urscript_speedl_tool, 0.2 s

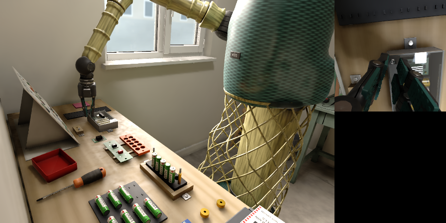R -371 427 987, -1 100 0, 96 1 28, 18. Base. Camera 484, 2 38 93, 100 -6 0

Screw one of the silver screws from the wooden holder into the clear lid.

speedl(in_tool([0.006, 0.029, 0.002, 0.00, 0.00, -2.19]), a=5)
rq_move(215)
set_base([0.000, 0.000, 0.00])
